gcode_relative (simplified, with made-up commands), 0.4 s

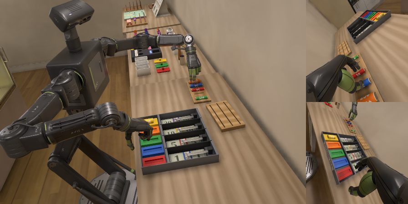R 353 -343 182, 1 0 -100, 63 78 0, 59, tips 15 10 124, 24 84 125, 7 84 126, -10 40 66, -21 39 59. L 532 350 88, -2 -1 -100, -23 97 -1, 35, tips 15 -21 124, 24 -72 125, 6 -72 126, -10 -40 66, -21 -39 60. Base. Camera 598 -1096 847, -19 83 -53, 98 14 -12

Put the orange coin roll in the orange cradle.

T1 G91 G1 X0.0 Y0.4 Z0.1 A0.0 B0.0 C0.0 S58.3
T2 G91 G1 X10.4 Y62.6 Z-4.0 A0.0 B-0.3 C0.0 S35.4
